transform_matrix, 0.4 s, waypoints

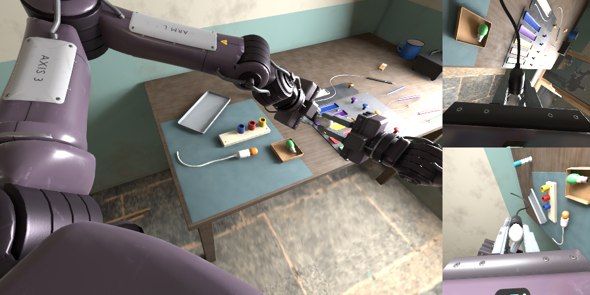R 606 15 227, 39 90 -22, -31 -10 -95, 25. L 618 54 223, 62 -43 -66, 68 -13 72, 27. Camera 122 40 614, 54 33 -78, 52 -85 0
right matrix: 0.870 -0.308 0.386 0.606 -0.432 -0.096 0.897 0.015 -0.239 -0.946 -0.217 0.227; gripper: 0.025
left matrix: 0.393 0.679 0.620 0.618 0.895 -0.128 -0.427 0.054 -0.210 0.723 -0.658 0.223; gripper: 0.027

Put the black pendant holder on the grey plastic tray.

right matrix: 0.309 -0.866 0.392 0.606 -0.337 0.286 0.897 0.017 -0.889 -0.410 -0.204 0.226; gripper: 0.018
left matrix: 0.396 0.679 0.618 0.617 0.891 -0.124 -0.436 0.052 -0.220 0.724 -0.654 0.224; gripper: 0.000
